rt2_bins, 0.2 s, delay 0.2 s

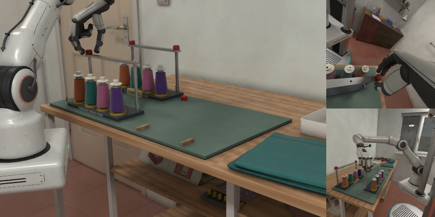R 271 554 223, 0 0 -100, -100 1 0, 34, tips 21 39 177, 34 94 178, 9 94 178, -14 57 94, -30 56 84. Base. Camera 281 -1173 466, 15 95 -28, 99 -17 -3

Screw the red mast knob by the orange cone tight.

0 128 128 128 128 128 128 230 128 136 128 128 121 128 128 120 128 128 128 128 128 128 128 128 128 128
